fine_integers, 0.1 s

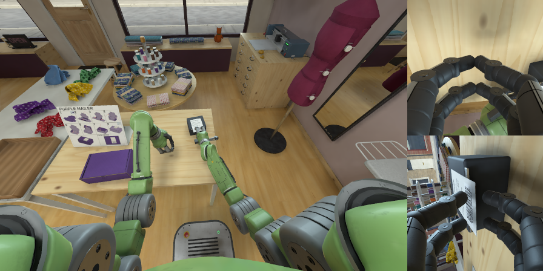R 680 -17 78, 90 16 -41, -40 -7 -91, 16, tips 18 -16 147, 18 17 147, -18 17 147, -18 -18 146. L 514 153 155, 13 -21 -97, 99 0 14, 0, tips 19 6 146, 18 -7 146, -18 -5 146, -18 8 145. Base. Camera 108 -5 780, 61 -4 -79, -7 -100 0
67968,-1719,7782,-16106,13512,-8775,1630,1836,-1569,14651,1842,1662,14658,-1842,1729,14661,-1842,-1835,14634,51408,15328,15535,20671,20282,-778,0,1858,556,14619,1842,-731,14615,-1842,-513,14568,-1842,774,14542,0,0,0

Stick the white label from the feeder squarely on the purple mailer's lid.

68755,-1596,7759,-16112,13513,-8778,752,1836,-1069,14650,1842,1162,14658,-1842,1229,14661,-1842,-1434,14634,51404,15340,15537,20669,20279,-787,28,1858,259,14485,1842,-243,14444,-1842,-59,14433,-1842,435,14396,-6,-9,0
